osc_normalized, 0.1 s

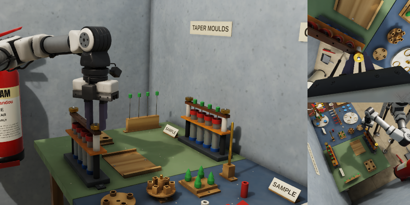R 510 -169 970, 0 0 -100, 17 -99 0, 27. Base. Camera -181 -710 1237, 86 46 -23, 48 -88 3

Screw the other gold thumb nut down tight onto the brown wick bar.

[0.003, 0.001, 0.000, 0.000, -0.001, -0.156, 0.67, 0.000, 0.000, 0.000]
